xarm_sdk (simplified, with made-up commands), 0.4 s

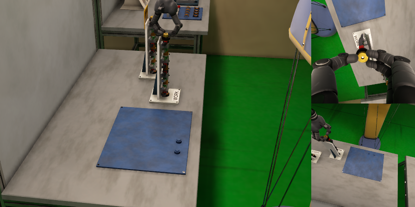R 640 -494 341, 0 0 -100, 91 -41 0, 18, tips 0 -24 159, 15 16 161, -15 19 161. Base. Camera 667 1321 1022, 1 -86 -51, -100 -1 0
arm.set_servo_cartesian([639.9, -493.5, 341.3, -179.9, 0.0, 65.7])
arm.set_gripper_position(103)
arm.move_thumb(0.0, -23.6, 158.9)
arm.move_index(15.2, 16.1, 160.5)
arm.move_middle(-15.2, 18.6, 161.2)
base.move(0.0, 0.0, 0.0)

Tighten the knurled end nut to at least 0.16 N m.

arm.set_servo_cartesian([639.8, -496.0, 339.5, -180.1, 0.1, 103.3])
arm.set_gripper_position(162)
arm.move_thumb(0.0, -28.3, 158.9)
arm.move_index(15.2, 21.2, 160.5)
arm.move_middle(-15.2, 24.3, 161.2)
